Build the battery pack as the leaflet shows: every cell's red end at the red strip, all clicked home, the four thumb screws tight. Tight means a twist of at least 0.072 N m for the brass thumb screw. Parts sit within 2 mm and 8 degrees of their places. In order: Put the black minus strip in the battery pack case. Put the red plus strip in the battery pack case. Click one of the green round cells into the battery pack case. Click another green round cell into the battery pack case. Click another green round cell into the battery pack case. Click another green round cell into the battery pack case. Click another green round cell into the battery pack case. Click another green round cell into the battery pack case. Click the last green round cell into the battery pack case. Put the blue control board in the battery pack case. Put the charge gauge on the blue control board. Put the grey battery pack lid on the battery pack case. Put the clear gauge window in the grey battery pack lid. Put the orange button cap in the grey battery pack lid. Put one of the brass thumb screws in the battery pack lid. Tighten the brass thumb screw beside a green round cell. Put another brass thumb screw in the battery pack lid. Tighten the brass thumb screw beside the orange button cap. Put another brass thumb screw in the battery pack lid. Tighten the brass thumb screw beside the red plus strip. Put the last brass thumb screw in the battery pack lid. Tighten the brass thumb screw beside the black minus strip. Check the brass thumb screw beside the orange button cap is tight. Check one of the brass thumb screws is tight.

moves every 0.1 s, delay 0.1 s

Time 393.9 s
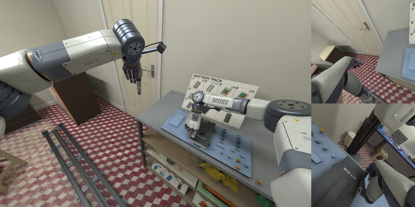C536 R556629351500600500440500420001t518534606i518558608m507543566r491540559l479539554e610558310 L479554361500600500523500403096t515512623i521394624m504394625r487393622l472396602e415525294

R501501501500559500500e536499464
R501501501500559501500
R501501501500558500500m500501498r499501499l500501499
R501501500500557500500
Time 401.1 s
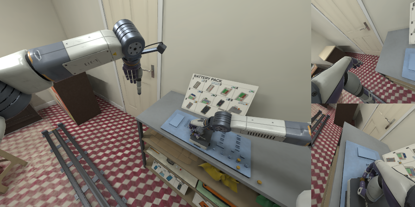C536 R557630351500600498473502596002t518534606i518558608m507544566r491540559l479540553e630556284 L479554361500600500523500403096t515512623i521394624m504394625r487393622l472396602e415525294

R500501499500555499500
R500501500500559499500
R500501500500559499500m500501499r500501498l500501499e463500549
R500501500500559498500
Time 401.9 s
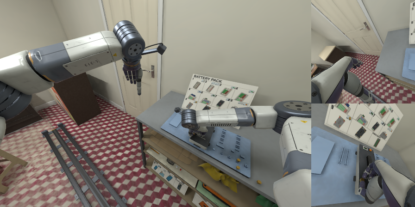C536 R558630350499600499595501531002t517534606i518558608m507545563r490543556l478541551e605559314 L479555361500600500523500403096t515512623i521394624m504394625r487393622l472396602e416525294

R500501501499537499500e480494515
R500501501499521499500
hold
hold
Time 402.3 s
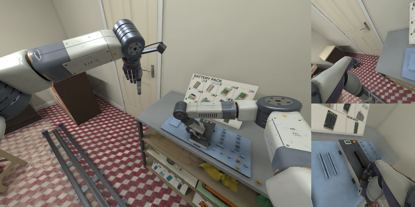C536 R557630350500600499599500489002t517534606i518558608m507545563r490543556l478541551e600557317 L479554361500600500523500403096t515512623i521394624m504394625r487393622l472396602e416525294

hold
R501499501t502505498
R501499501499498501500t501502499i501497499e500492500 Le500499500
R501499501500487501500t500499500i500501500e502486498
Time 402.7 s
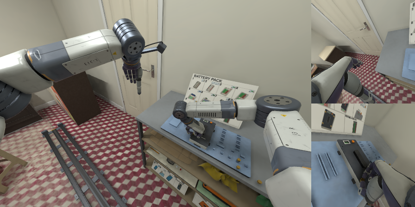C536 R557629350500600499599500489002t517534606i518558608m507545563r490543556l478541551e600556317 L479554361500600500523500403096t515512623i521394624m504394625r487393622l472396602e416525294

R502499502500474501500t500497500i500503500
R502500501500460501500t500496501i499504500
R502500501499450501500
R501500500500445501500t500499500i499503500m500500501r500499501l500500501
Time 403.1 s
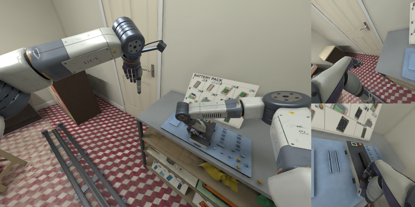C536 R558628350499600498593501536008t517530607i518562608m507545563r490543556l478541551e606552313 L479553361500600500523500403096t515512623i521394624m504394625r487393622l472396602e416524293

R501500501501443501500t500501499m500499505r500498504l500500503
R500500501501443501500m500498507l500499503e537499462
R500500501501443501500m500499507r500498506l501498505
R500500501500443501500m499500506r500499504l500499503
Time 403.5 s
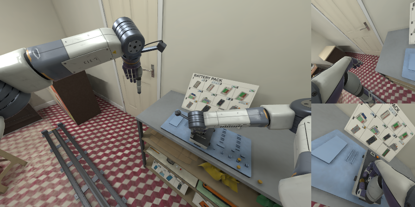C536 R558629351500600498551502586007t517531606i518563608m507543569r490541559l478541554e620552299 L479554361500600500523500403096t515512623i521394624m504394625r487393622l472396602e415525294

R500501501501444501500r500500504l500500503
R500499501501448502500r500500502l500500502
R500500501500453502500m500500501r500500502
R499500501500457502500r500500502
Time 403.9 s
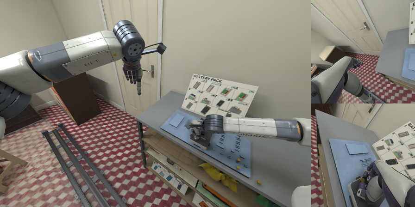C536 R557630351500600498481502598007t517531606i518564608m506543573r490541564l478540558e630555284 L479555361500600500523500403096t515512623i521394624m504394625r487393622l472396602e415525294

R499500502500461502500r500500502l501500501
R499499502501464502500
R500499502500466501500m500501501
R500500501500466501500l500499501
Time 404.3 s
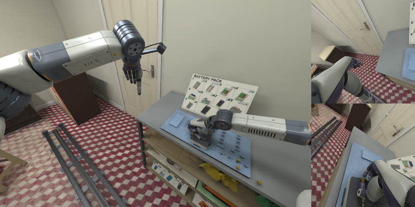C536 R557630351500600498431501572007t517531606i518564608m506543574r490541566l479540559e631555281 L479555361500600500523500403096t515512623i521394624m504394625r487393622l472396602e415525294

R499500501500465501500e497504510
R499500500501463501500
R499500500500458501500
R498499500500453501500
